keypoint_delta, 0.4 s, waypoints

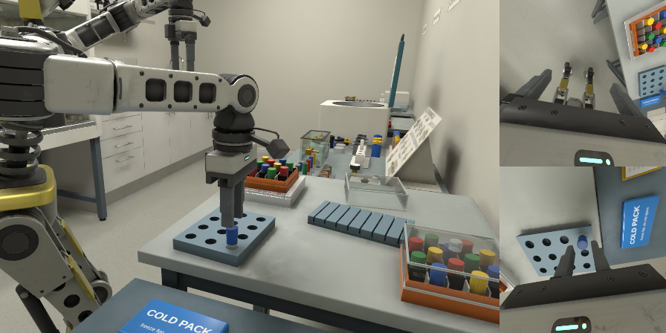R -24 253 559, 0 100 0, -34 0 -94, 32. L -196 11 1060, 0 100 0, 51 0 -86, 110. Base. Camera 337, 1 28 96, 100 -3 0

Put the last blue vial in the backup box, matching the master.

R500526501500499499500499499 L500500500 B500500500
